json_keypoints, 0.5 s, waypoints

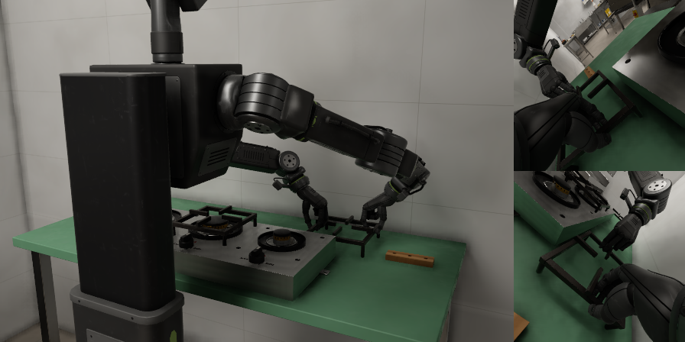R 562 -308 46, 0 0 -100, 0 100 0, 9, tips 12 28 104, 20 51 105, 5 49 106, -8 34 56, -18 33 50. L 520 -144 46, 0 -1 -100, 0 100 -1, 10, tips 13 -27 105, 20 -50 106, 5 -50 106, -9 -33 56, -18 -32 50. Base. Camera -734 -637 521, 86 47 -22, 48 -88 -1
{"right": {"points": [562.3, -308.2, 165.8, 562.4, -323.0, 45.8, 562.5, -293.6, 45.8], "thumb": [12.4, 27.8, 104.3], "index": [20.4, 50.6, 105.1], "middle": [5.4, 48.9, 105.8], "ring": [-8.1, 34.1, 55.5], "little": [-18.0, 32.9, 50.1]}, "left": {"points": [519.1, -143.6, 165.6, 519.6, -129.4, 45.5, 519.7, -159.6, 45.7], "thumb": [13.1, -27.0, 104.7], "index": [19.8, -49.7, 106.0], "middle": [5.2, -49.8, 106.0], "ring": [-8.6, -33.3, 55.6], "little": [-17.6, -32.5, 49.7]}, "base": [0.0, 0.0, 0.000]}

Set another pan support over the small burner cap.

{"right": {"points": [562.3, -308.4, 165.9, 562.5, -318.5, 45.9, 562.6, -298.5, 45.8], "thumb": [14.8, 45.9, 97.7], "index": [18.4, 41.9, 102.8], "middle": [4.6, 39.1, 101.3], "ring": [-8.1, 34.1, 53.5], "little": [-17.5, 32.9, 48.1]}, "left": {"points": [519.6, -143.8, 165.4, 520.1, -134.5, 45.3, 520.2, -154.5, 45.4], "thumb": [14.7, -48.9, 96.6], "index": [17.5, -36.2, 101.4], "middle": [4.4, -37.8, 100.4], "ring": [-8.6, -33.3, 53.1], "little": [-17.6, -32.5, 47.7]}}
